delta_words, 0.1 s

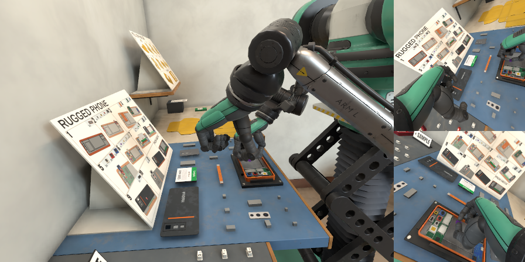R 135 315 589, 0 99 -16, -100 -1 -2, 0, tips 17 35 107, 19 55 108, 7 44 68, -10 41 61, -21 40 55. L 49 183 376, 11 99 11, 75 -1 -66, 36, tips 15 -12 112, 15 -82 113, 6 -44 74, -9 -40 66, -21 -39 60. Base. Camera 349, -3 32 95, 100 8 0

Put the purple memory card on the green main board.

R right 29 down 1 near 27 cw 1t501503498i500498499m500500500r500500500l500500500 L right 0 open 1t500501501m500500500r500500499l500500500 B500500500
